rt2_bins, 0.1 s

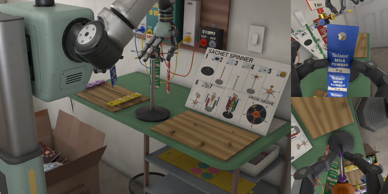R 515 -96 292, 0 0 -100, -95 31 -1, 13, tips 0 -16 145, 23 103 129, 0 15 146, -23 102 129. L 449 155 226, 35 -93 -11, -87 -28 -40, 38, tips 0 30 129, 23 -78 145, 0 -26 131, -23 -78 144. Base. Camera -553 -1020 682, 67 65 -37, 70 -72 0

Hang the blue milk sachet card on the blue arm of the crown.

0 128 128 128 128 128 128 230 128 128 128 128 128 128 128 128 128 128 128 128 131 119 131 118 142 128 207 128 128 128 128 128 128 128 128 128 128 128 128 128 128 128
